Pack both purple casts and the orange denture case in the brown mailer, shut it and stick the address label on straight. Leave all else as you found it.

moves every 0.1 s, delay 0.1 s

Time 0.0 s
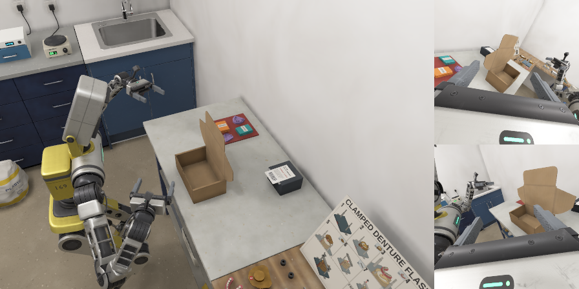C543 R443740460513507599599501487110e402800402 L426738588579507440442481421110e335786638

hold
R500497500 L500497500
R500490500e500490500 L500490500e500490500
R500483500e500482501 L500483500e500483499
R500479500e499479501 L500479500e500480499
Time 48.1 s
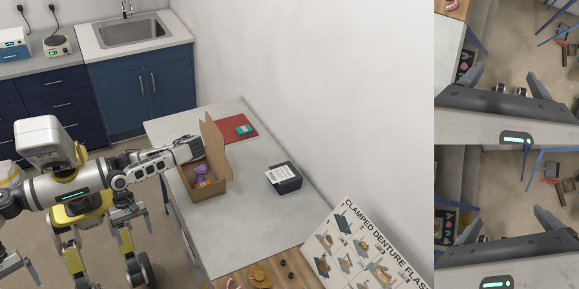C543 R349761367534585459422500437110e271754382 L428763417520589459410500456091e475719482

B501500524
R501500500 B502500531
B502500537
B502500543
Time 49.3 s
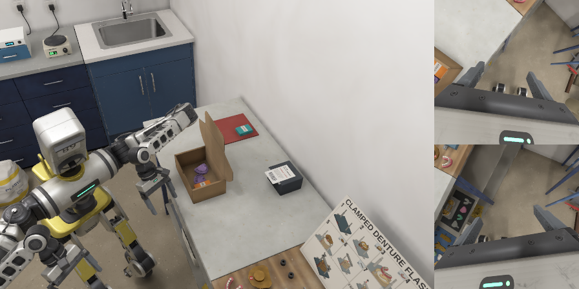C543 R404761375549585478459500409110e327754353 L451763456536589473440500420091e463719536

B503501581
B503501583
R501500500 B504500584
B504500585
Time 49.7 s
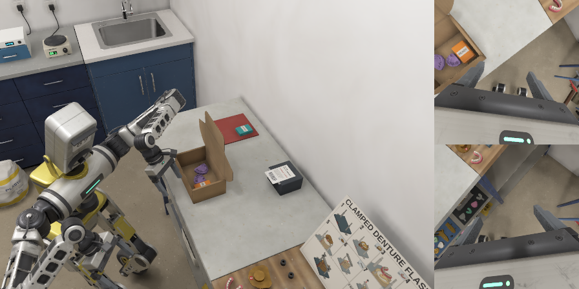C543 R426761388552585489480500402110e352754350 L455763477541589481458500409091e451719554

B503500585
L500500501 B503500585
B503500583
B503500581
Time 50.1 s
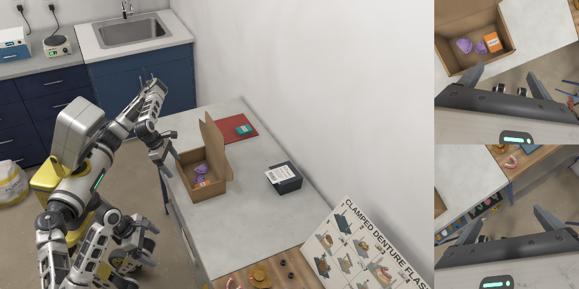C543 R451761411553585505509500400110e394754355 L453763505545589494486500401091e424720580

B503501579
B503501577
B503500573
B503500569
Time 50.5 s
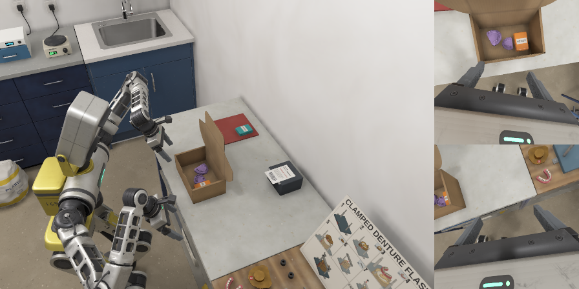C543 R464761432551585515529500404110e417754363 L446763524545589503506500400091e406720590

L500500499 B503500565
B502500560
B502500555
R499500499 B502500549
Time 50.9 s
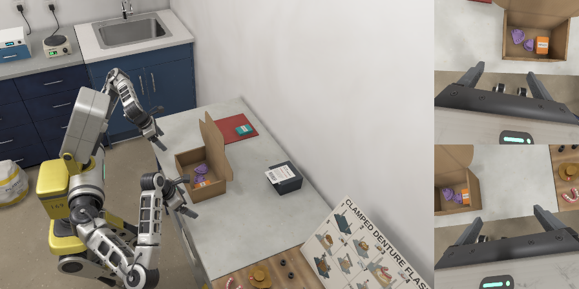C543 R472761453547585525547500412110e439754377 L437763539544589512525500403091e385720597

R500500499 B502500543
B502500537
L500500499 B501500531
B501500524
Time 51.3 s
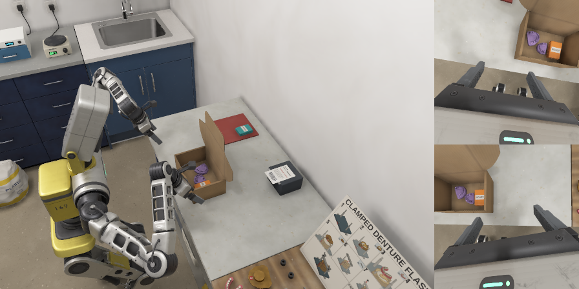C543 R475761468543585531558500419110e455754391 L429763549542589517538500408091e367719600

B500500517
R500500499 L501500499 B500500510
hold
hold
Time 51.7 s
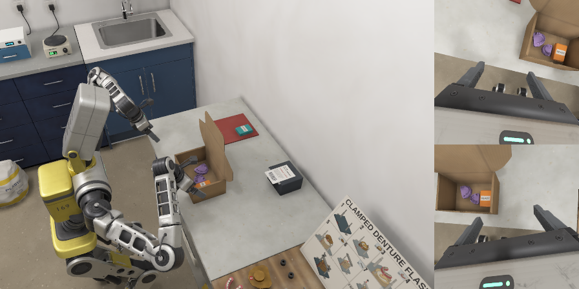C543 R475761472542585532561500421110e458754394 L427763551541589519541500409091e363719600

hold
hold
R506500501499495500460 L506500504500505500460
R513500501498489500460 L512499508501511501460
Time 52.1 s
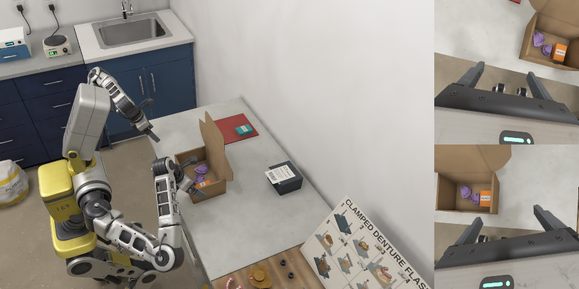C543 R475761472542585533562500421109e458754394 L427763551541589519540500409091e363719600

R518500502497484501460 L516499512501516502460
R520500502496482501470 L518499513501518502485
R521500502496482501500 L519499514501519502500
R521501501496482500500 L519499513501519501500
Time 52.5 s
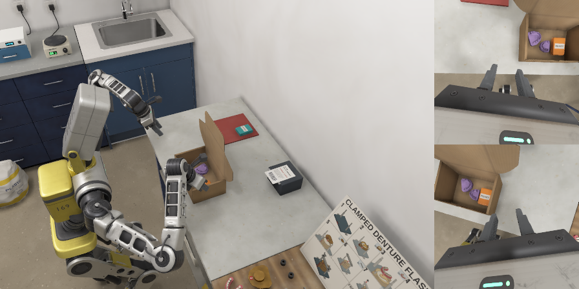C543 R483761472532587537578497438040e458755394 L434763557542590510518502402040e362724602

R521501501497481500500 L519499513501519501500
R521500501497481501500 L519499514501519502500
R521500502496482501500 L519499514501519502500
R521500502496482500500 L518500513501519501500
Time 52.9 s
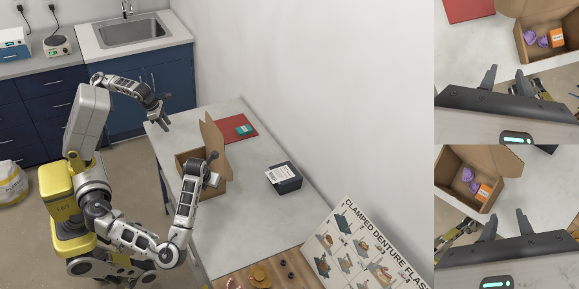C543 R493761473520589540593496462040e460756397 L442762563541591499489504401040e362728604

R520501502496481500500 L518499513501519501500
R520501503496481500500 L518499514501518502500e510500498
R520502505496482500500e508489516 L518499514501518502500
R519503506496482500500e507487517 L518499514501519501500e507500498
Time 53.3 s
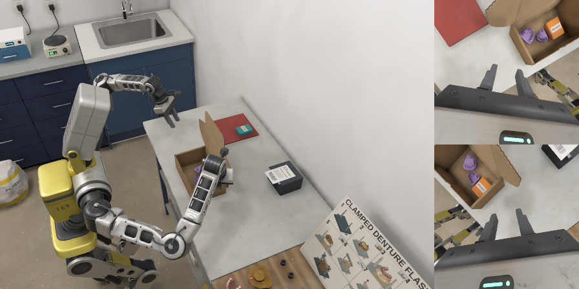C543 R501762474508592539599496490040e463755404 L450762569536592489462504407040e366730604

R517504508496482500500e507487521 L518500513501519501500e517503496
R516505511496481500500e507486523 L519500512501519502500e521503494
R517505512497481500500e506485526 L519502511501519502500
R516505511497482500500e506489530 L519502509502519501500
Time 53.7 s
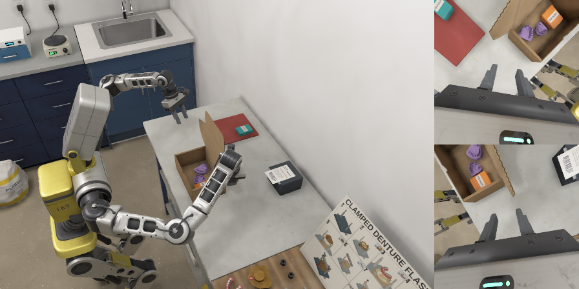C543 R509764478497594534598497518040e466748413 L458762574530593480438503422040e373731602

R513504509497486500500 L520503507502519501500
R510504507497489500500 L521504505501519502500
R506502504 L522505504501519502500
R502500501500498500500 L521506503501518501500
